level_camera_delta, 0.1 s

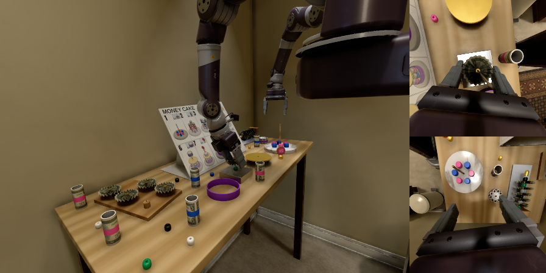R 386 111 1028, -13 97 -20, -85 -1 52, 94. L 95 235 632, 38 90 21, 51 -1 -86, 64. Base. Camera 1097, -1 21 98, 100 7 0

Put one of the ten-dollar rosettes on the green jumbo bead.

R500500500 L500510500500500500499 B500500500
